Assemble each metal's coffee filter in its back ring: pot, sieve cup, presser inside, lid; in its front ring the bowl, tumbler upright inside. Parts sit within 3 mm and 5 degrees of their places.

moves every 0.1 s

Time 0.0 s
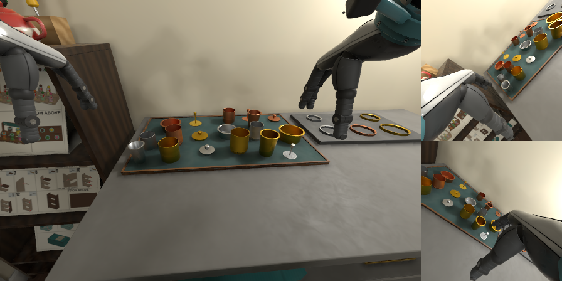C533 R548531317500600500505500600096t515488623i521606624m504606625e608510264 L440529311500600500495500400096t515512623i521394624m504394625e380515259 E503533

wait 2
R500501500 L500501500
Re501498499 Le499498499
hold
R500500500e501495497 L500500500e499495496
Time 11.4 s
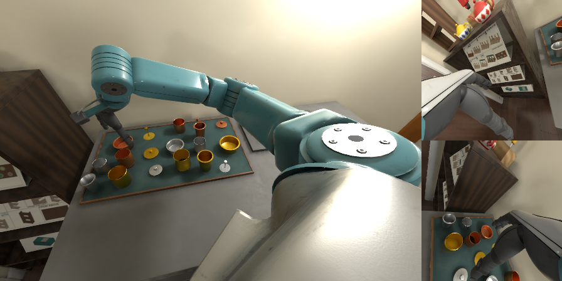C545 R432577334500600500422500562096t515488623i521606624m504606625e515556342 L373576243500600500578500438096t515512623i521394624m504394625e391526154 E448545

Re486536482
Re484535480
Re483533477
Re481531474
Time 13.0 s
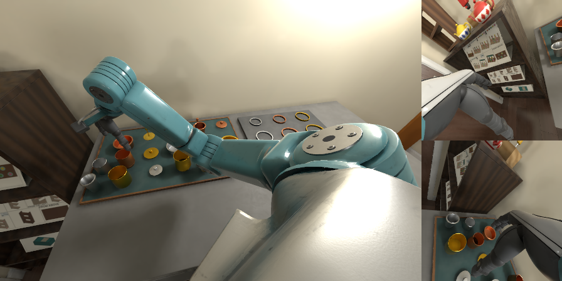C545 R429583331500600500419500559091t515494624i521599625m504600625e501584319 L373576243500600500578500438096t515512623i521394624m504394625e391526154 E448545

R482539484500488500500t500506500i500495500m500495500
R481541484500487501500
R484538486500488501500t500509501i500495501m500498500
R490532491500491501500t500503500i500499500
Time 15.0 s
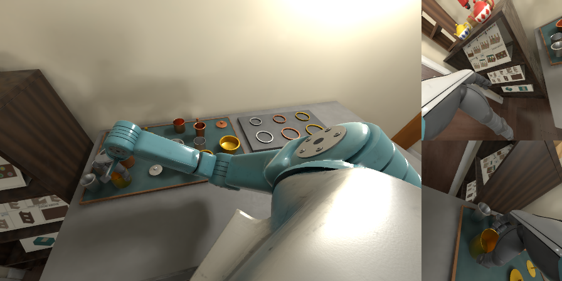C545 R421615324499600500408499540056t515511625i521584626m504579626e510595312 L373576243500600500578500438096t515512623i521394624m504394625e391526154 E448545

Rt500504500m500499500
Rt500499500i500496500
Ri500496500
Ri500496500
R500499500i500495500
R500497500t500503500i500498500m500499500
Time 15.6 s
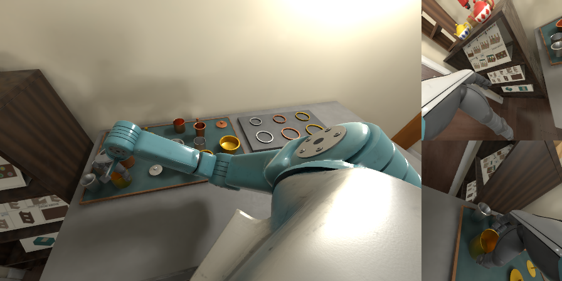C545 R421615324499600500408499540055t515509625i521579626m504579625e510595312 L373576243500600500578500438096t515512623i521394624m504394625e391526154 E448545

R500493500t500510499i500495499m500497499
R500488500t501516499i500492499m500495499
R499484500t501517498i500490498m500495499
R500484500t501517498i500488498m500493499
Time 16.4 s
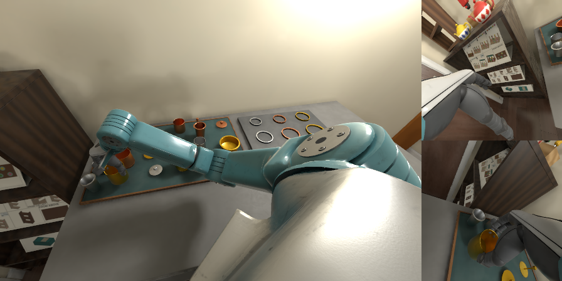C545 R421607324499600500408499540051t515512624i522578625m504578625e508593314 L373576243500600500578500438096t515512623i521394624m504394625e391526154 E448545

R501491500
R503482501499502500500
R508472504500504500500
R517468508500506499500
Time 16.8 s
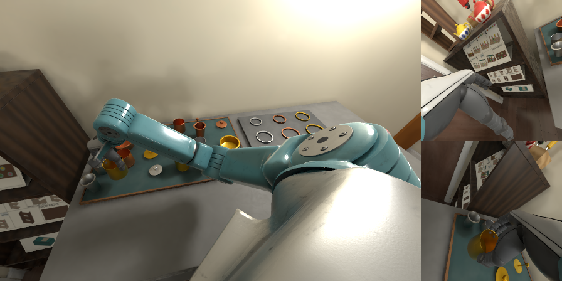C545 R423599325499600500410499544051t515512624i522578625m504578625e506591315 L373576243500600500578500438096t515512623i521394624m504394625e391526154 E448545

R530469515500508499500
R542475520500509500500
R550486523500510499500
R552494525500511499500
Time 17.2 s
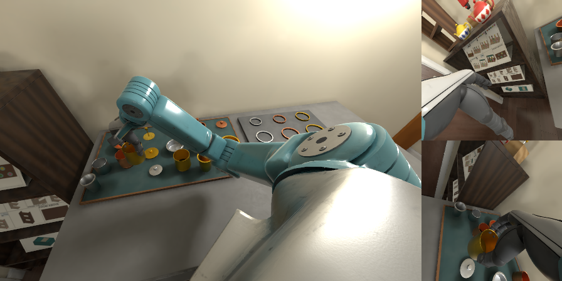C545 R441590333500600500417500555051t515512624i522578625m504578625e513590320 L373576243500600500578500438096t515512623i521394624m504394625e391526154 E448545

R553500525500511499500
R553503525500511499500
R554504525500512499500e550500510
R553504526500512499500e560489516
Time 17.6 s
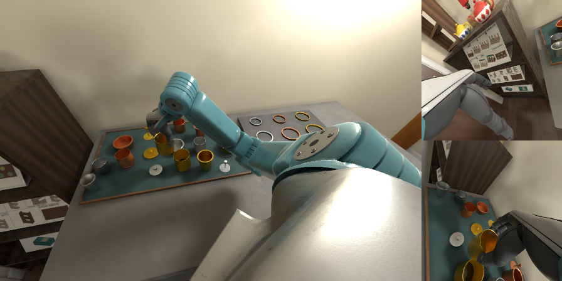C545 R463592343500600500427500568051t515512624i522578625m504578625e531592324 L373576243500600500578500438096t515512623i521394624m504394625e391526154 E448545

R553504526500512499500e567478518
R553504525500513499500e565477510
R553503524500513499500e556484499
R552503524500513499500
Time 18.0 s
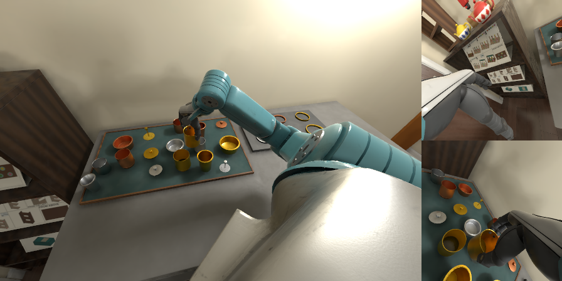C545 R485593354501600500440500580051t515512624i522578625m504578625e558585327 L373576243500600500578500438096t515512623i521394624m504394625e391526154 E448545

R552503524500513499500
R553503525500513499500
R553504525500513499500
R553504525500514499500
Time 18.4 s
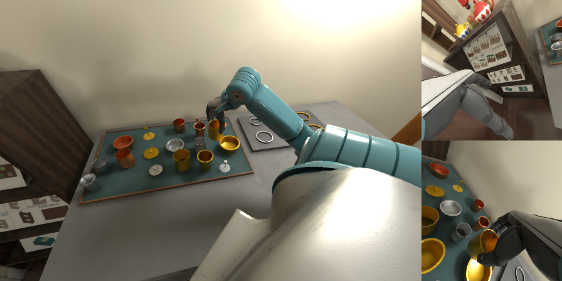C545 R507595364501600500456500590051t515512624i522578625m504578625e573584319 L373576243500600500578500438096t515512623i521394624m504394625e391526154 E448545

R553504525500514498500
R553504525500514498500
R553504525500514499500
R554504525500514499500
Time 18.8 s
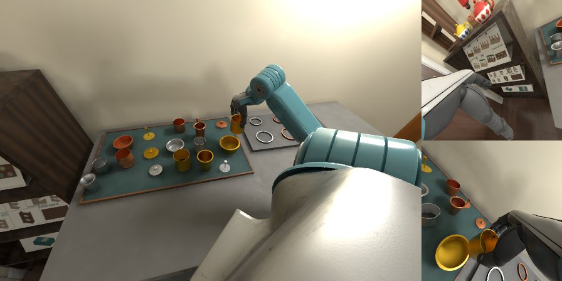C545 R529596374501600499475501597051t515512624i522578625m504578625e580586311 L373576243500600500578500438096t515512623i521394624m504394625e391526154 E448545

R554505525500514499500
R553505525500513499500
R553504525500513499500
R553504525500513498500
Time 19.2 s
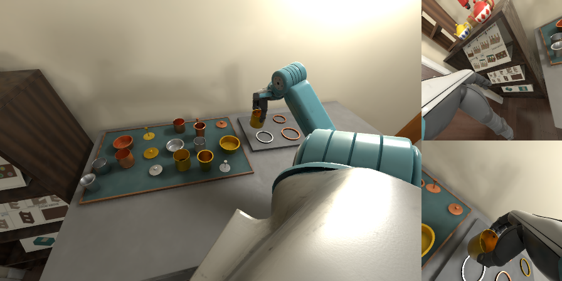C545 R551597384502600499493501600051t515512624i522578625m504578625e583586307 L373576243500600500578500438096t515512623i521394624m504394625e391526154 E448545

R553505525500513498500
R553504525501513499500
R553504525501512499500
R553504525500512499500
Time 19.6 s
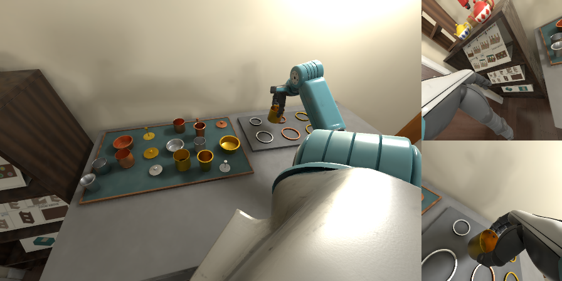C545 R573599395503600499511501599051t515512624i522578625m504578625e585584308 L373576243500600500578500438096t515512623i521394624m504394625e391526154 E448545

R553504525500512499500
R553504525501512499500
R552504524501511499500
R552504524500510499500
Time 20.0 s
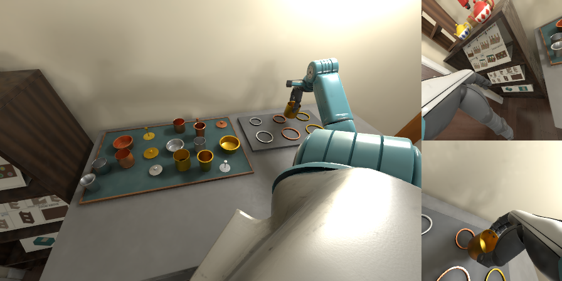C545 R595600405503600498527501596051t515512624i522578625m504578625e585578313 L373576243500600500578500438096t515512623i521394624m504394625e391526154 E448545

R551504524500510499500
R548505523500509499500
R540509519501507498500
R530513514501505498500
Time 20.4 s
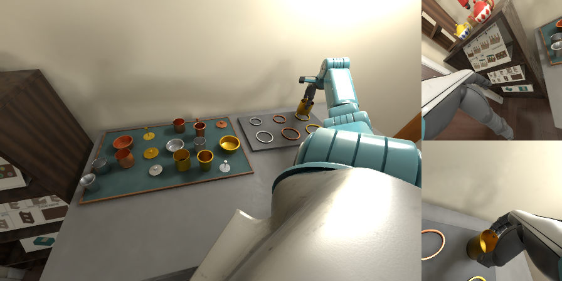C545 R612602413503600498537501593051t515512624i522578625m504578625e585567322 L373576243500600500578500438096t515512623i521394624m504394625e391526154 E448545

R516514508500503499500
R506513503500502499500
R501509500
R500505500
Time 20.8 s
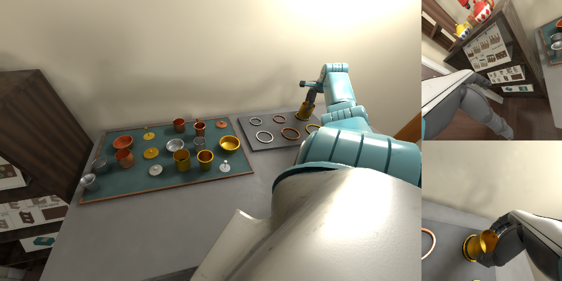C545 R616608415504600498540500592051t515512624i522578625m504578625e584565325 L373576243500600500578500438096t515512623i521394624m504394625e391526154 E448545

hold
hold
hold
R499501500
R499502501
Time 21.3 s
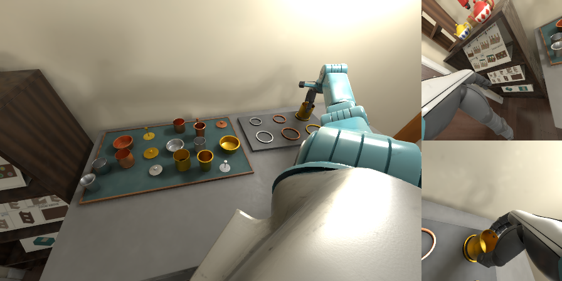C545 R616608415504600498540500592051t515512624i522578625m504578625e583565325 L373576243500600500578500438096t515512623i521394624m504394625e391526154 E448545

R499503502
R500504502
R500505501
R500505500
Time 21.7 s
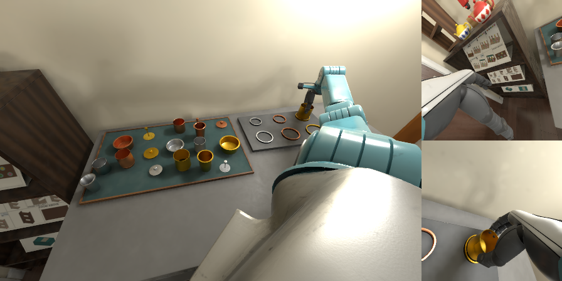C545 R616610415504600498540500592051t515512624i522578625m504578625e583565325 L373576243500600500578500438096t515512623i521394624m504394625e391526154 E448545

R499505500
R500505500
R500504500
hold
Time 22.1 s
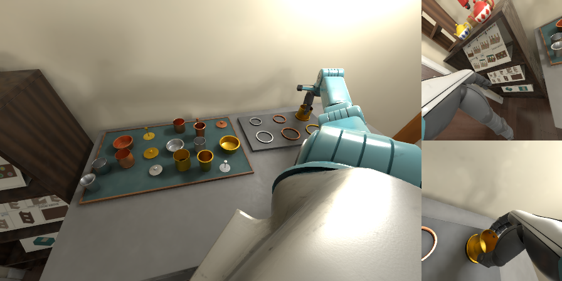C545 R616612415504600498540500592051t515512624i522578625m504578625e582566325 L373576243500600500578500438096t515512623i521394624m504394625e391526154 E448545

hold
hold
R500500500500498501500t501509499i499494499m500497499
R500500500500496501500t500501500i500500501m500499500
R500500500500497500500t500499500i500501500m500501500
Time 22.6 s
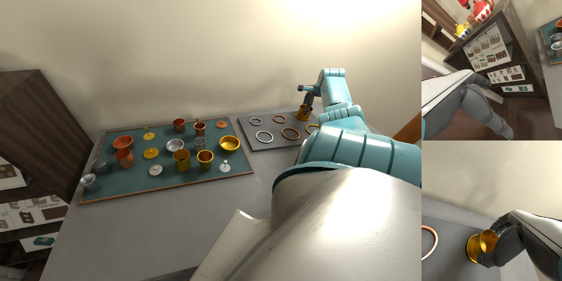C545 R616612415503600498538500593052t516511624i521579625m504578625e582566326 L373576243500600500578500438096t515512623i521394624m504394625e391526154 E448545

Rt500499500i500502500m500502500
Rt500498500i500502500m500503500
R500499500t500498500i500503500m500503500
R500492500t500493500i500508500m500509500
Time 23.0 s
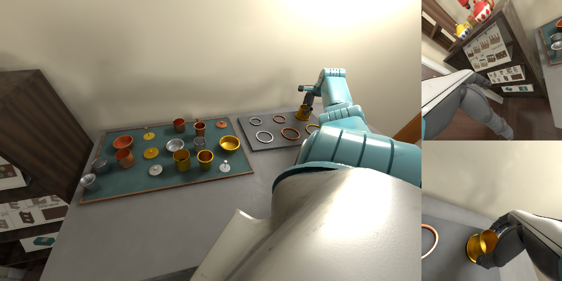C545 R616612415504600498537500593058t515508624i521582626m504581625e582566326 L373576243500600500578500438096t515512623i521394624m504394625e391526154 E448545

R498484499t500495500
R490477498500498500500t500497500
R479477496500496500500e508504492
R463484494500494501500t500501500i500501500e505513488
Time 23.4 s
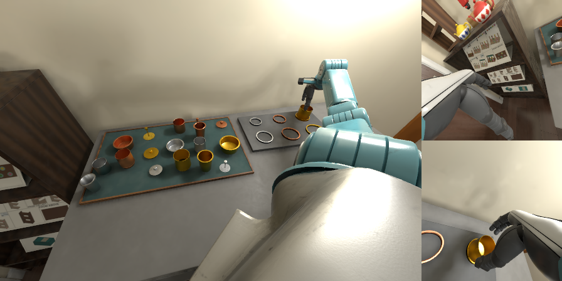C545 R610603414504600499533500594069t515504624i521588626m504588625e584566323 L373576243500600500578500438096t515512623i521394624m504394625e391526154 E448545

R450494492500493501500
R444500491500491501500
R442501491499490501500
R442500491499489501500
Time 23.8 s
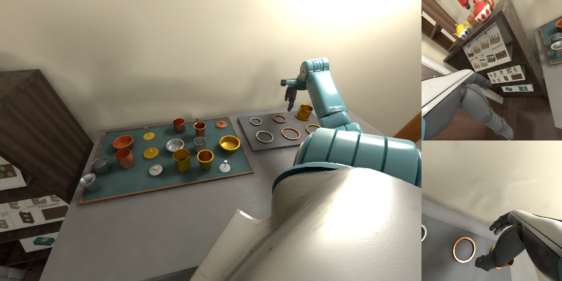C545 R587602411504600499521500598068t515505624i521589626m504588625e584574319 L373576243500600500578500438096t515512623i521394624m504394625e391526154 E448545

R442500492500489501500
R442501492500489502500
R442501491499488502500
R442500491499488501500
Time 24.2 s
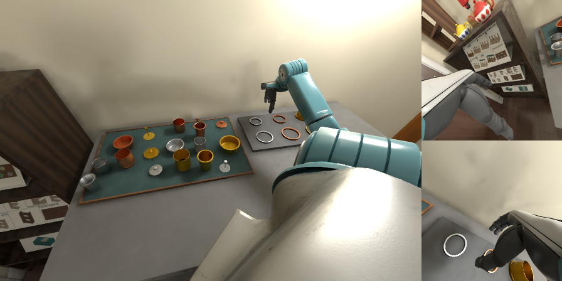C545 R563602407503600499505500600068t515505624i521589626m504588625e581578318 L373576243500600500578500438096t515512623i521394624m504394625e391526154 E448545

R442500491500488501500
R442500492500488502500
R442500491499487502500e491498509
R443500491500487501500
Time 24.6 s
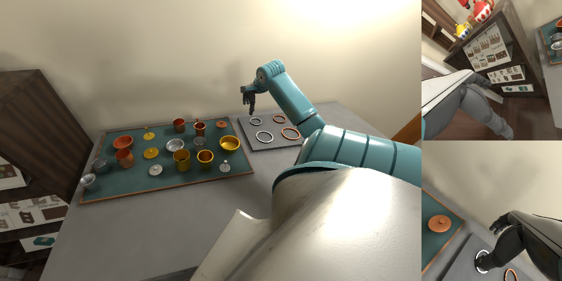C545 R539602404502600500487501599068t515505624i521589626m504588625e577579321 L373576243500600500578500438096t515512623i521394624m504394625e391526154 E448545

R443500491500487501500
R443500492500488501500
R443499492500488501500
R443499492500488501500
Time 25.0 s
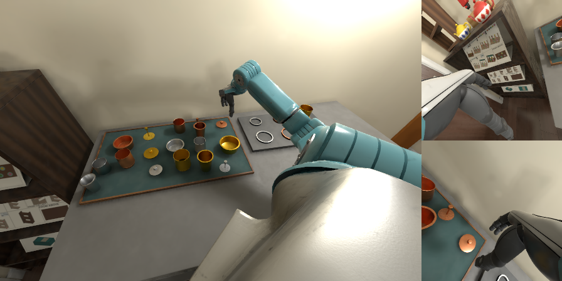C545 R515602400502600500470501595068t515505624i521589626m504588625e570578327 L373576243500600500578500438096t515512623i521394624m504394625e391526154 E448545

R443500491500488502500
R443500491500488502500
R443500491500489501500
R443500492500490501500
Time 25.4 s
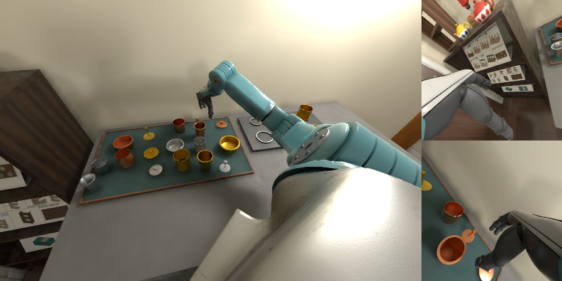C545 R494602397501600500457500590068t515505624i521589626m504588625e558578332 L373576243500600500578500438096t515512623i521394624m504394625e391526154 E448545

R443500492500490501500
R445500491500490501500
R448500492500491501500
R457505493500493501500
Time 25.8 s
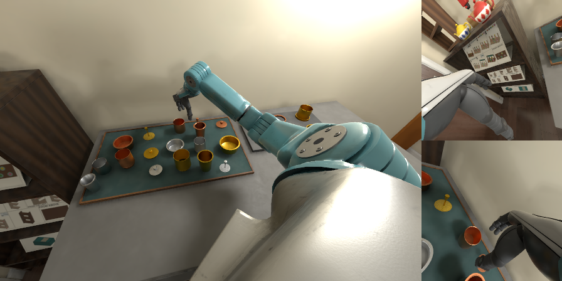C545 R469602394500600500443500582068t515505624i521589626m504588625e541579335 L373576243500600500578500438096t515512623i521394624m504394625e391526154 E448545

R468510495500495501500
R482513497500497501500
R493512499
R500509500
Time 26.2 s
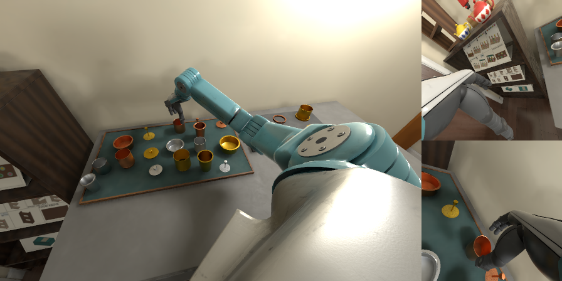C545 R462607393500600500441500580068t515505624i521589626m504588625e534580334 L373576243500600500578500438096t515512623i521394624m504394625e391526154 E448545

hold
R500501500
hold
hold
R500506500t500505500i500496500m500495500
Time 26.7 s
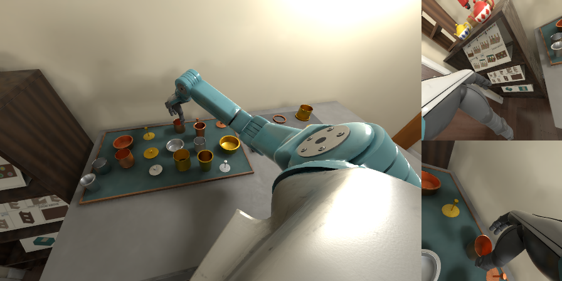C545 R462608393499600500441500580068t515505624i521589626m504588625e534581334 L373576243500600500578500438096t515512623i521394624m504394625e391526154 E448545

R500512501
R500517501i500496500m500495500
R500517501t500504500i500496500m500495500
R500514500501500500500t500504500i500495500m500495500
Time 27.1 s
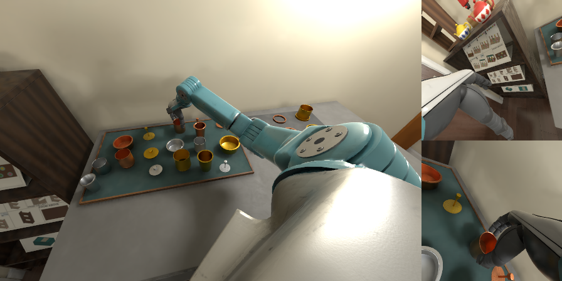C545 R462615393499600500440500580057t515511624i521583626m504582625e535582333 L373576243500600500578500438096t515512623i521394624m504394625e391526154 E448545

R501511500t500504500m500495500
Rt500504500i500495500m500495500
Rt500504500i500495500m500495500
Rt500504500i500495500m500495500
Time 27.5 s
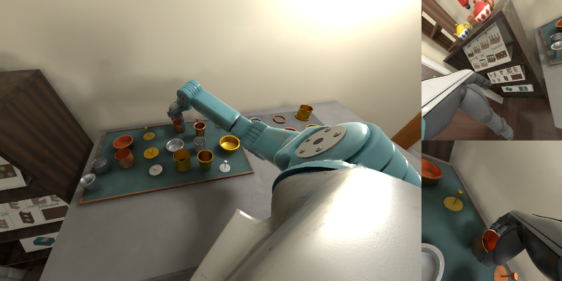C545 R463617393500600500441499580049t516514625i521578626m504577626e535584332 L373576243500600500578500438096t515512623i521394624m504394625e391526154 E448545

R500500500t500499500i500494500m500500499
Rt500504499i500498499m500499499
Rt500511499i500495499m500497499
Rt501518497i499492498m500495499
R500499500i499491499
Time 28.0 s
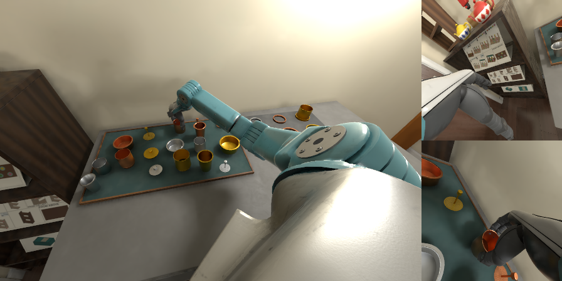C545 R463617393500600500441499580046t515515624i521576625m504576625e535584332 L373576243500600500578500438096t515512623i521394624m504394625e391526154 E448545

R500497500t501517498i499489499m500493499
R500493500
R500487500t500515498i500489498
R500484500t500516498
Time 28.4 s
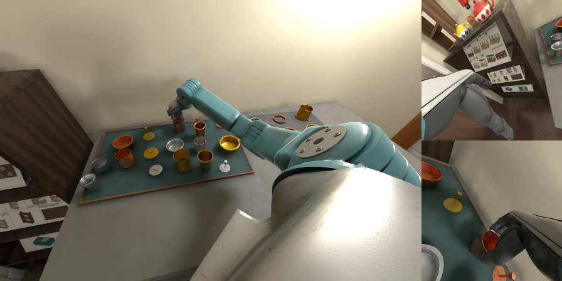C545 R463614393500600500441499580045t516515624i521576626m503576625e535583332 L373576243500600500578500438096t515512623i521394624m504394625e391526154 E448545

R500483500
R500486500
R500492500
R499497500
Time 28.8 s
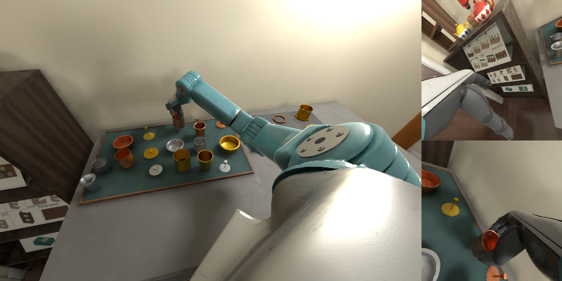C545 R463609393500600501441499580045t515515625i521575625m503575625e535581334 L373576243500600500578500438096t515512623i521394624m504394625e391526154 E448545

hold
hold
hold
R501492500500501500500
R503484500500502500500
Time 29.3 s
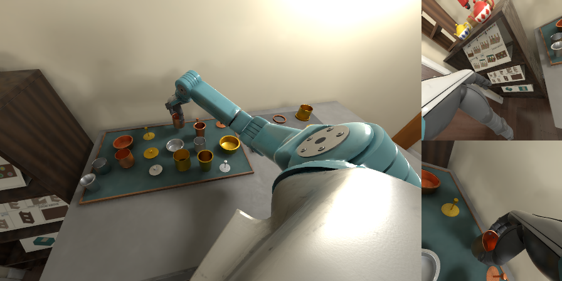C545 R463608393500600500441499581045t515515625i521575625m503575625e534581334 L373576243500600500578500438096t515512623i521394624m504394625e391526154 E448545

R510475502500503500500t502517497
R520473503500504500500
R534475505500506500500
R545483506499507499500
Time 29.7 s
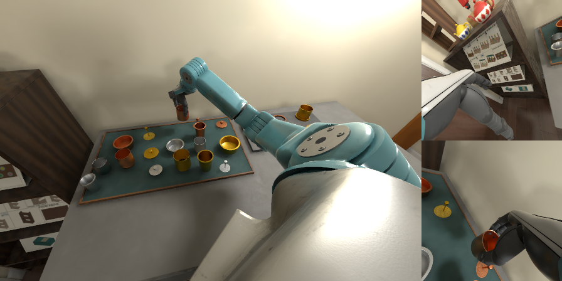C545 R471598394499600501446499584045t516515624i521575625m503575625e540578336 L373576243500600500578500438096t515512623i521394624m504394625e391526154 E448545

R552493507499508499500
R554500507500508500500
R555503507500508500500
R554503508500509500500
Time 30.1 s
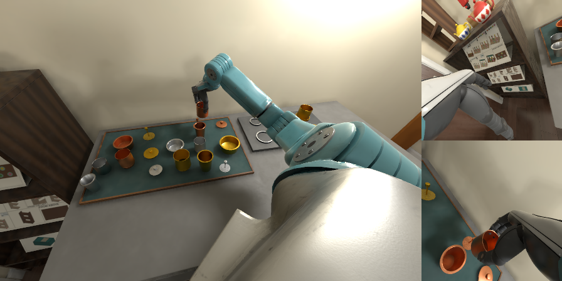C545 R493597397500600500456499590045t516515624i521575625m503575625e556577333 L373576243500600500578500438096t515512623i521394624m504394625e391526154 E448545

R554504508500510499500
R554505508499510499500
R555504508499510500500
R554505507500509500500
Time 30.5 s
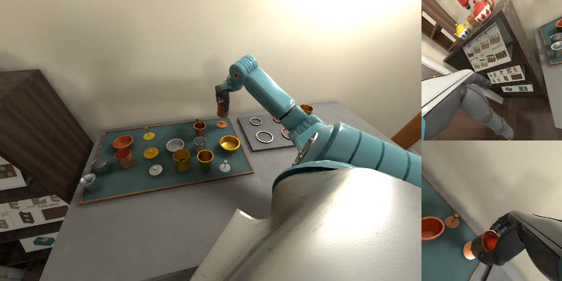C545 R515598400499600500469500595045t516515624i521575625m503575625e570576328 L373576243500600500578500438096t515512623i521394624m504394625e391526154 E448545

R554505507500509499500
R554505507500510499500
R555504508500510499500
R555504508500510499500
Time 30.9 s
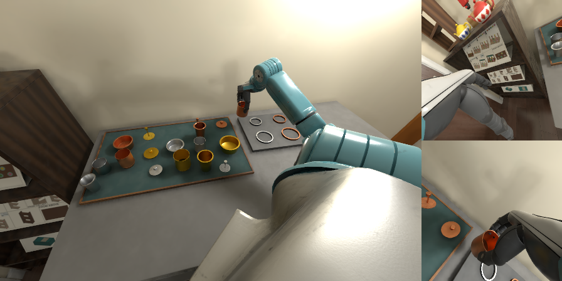C545 R538600403499600500482500598045t516515624i521575625m503575625e577578321 L373576243500600500578500438096t515512623i521394624m504394625e391526154 E448545

R554505507499509499500t500517497m501494498
R554505507500509499500
R554504507500509499500
R554504507500508499500
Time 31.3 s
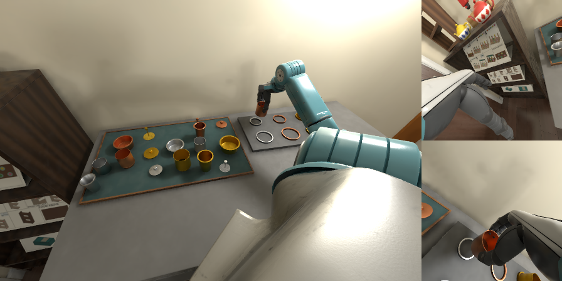C545 R561602406500600500495500600045t515515624i521575625m504576625e581579317 L373576243500600500578500438096t515512623i521394624m504394625e391526154 E448545

R551504507500507499500
R547506507500507499500
R538509506500506500500
R528512504500504500500
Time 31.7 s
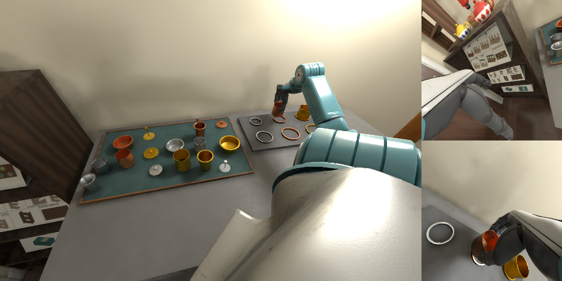C545 R580605409500600499505501600045t515515624i521575625m504576625e583578316 L373576243500600500578500438096t515512623i521394624m504394625e391526154 E448545

R515513502
R505512500500501499500
R500508500
R500503500
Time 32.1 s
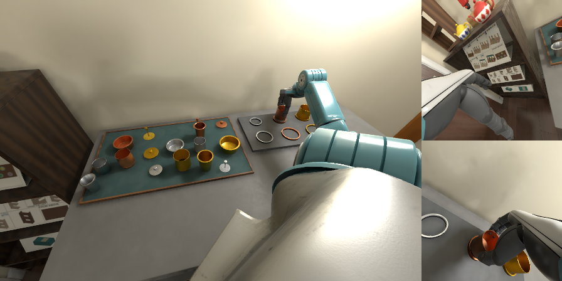C545 R584610409500600499506501600045t515515624i521575625m504576625e583578315 L373576243500600500578500438096t515512623i521394624m504394625e391526154 E448545

hold
R500500500
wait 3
R500500501
R501501502
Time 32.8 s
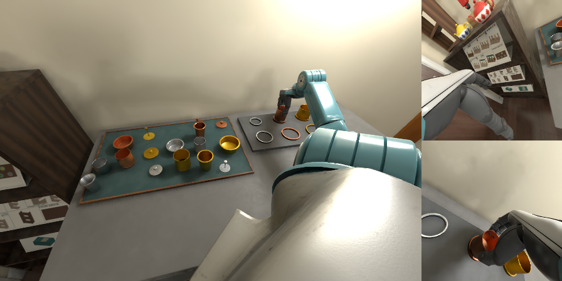C545 R584610409500600499507501600045t515515624i521575625m504576625e583579315 L373576243500600500578500438096t515512623i521394624m504394625e391526154 E448545

R501503503
R501504502
R500505501
R500505500
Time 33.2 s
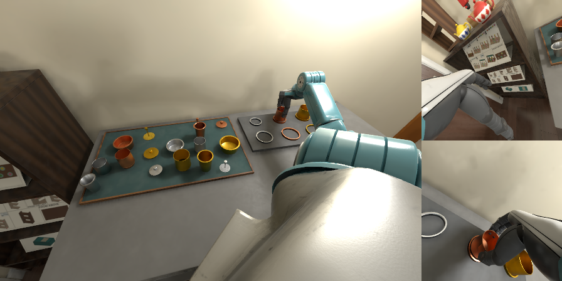C545 R585612410500600499507501600045t515515624i521575625m504576625e583578316 L373576243500600500578500438096t515512623i521394624m504394625e391526154 E448545

R500505500
R500505500
R500504500
hold
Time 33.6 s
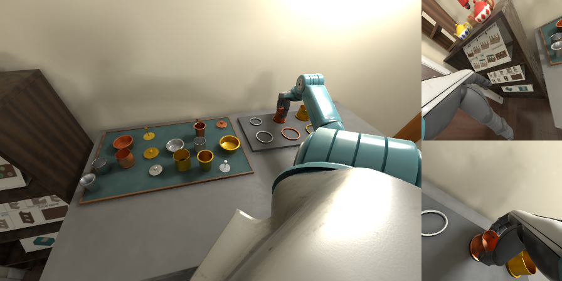C545 R585614410500600499507501600045t515515624i521575625m504576625e582579316 L373576243500600500578500438096t515512623i521394624m504394625e391526154 E448545

Rt502517497m500493498
hold
hold
R500500500500498500500t501509499i500495499m500497499
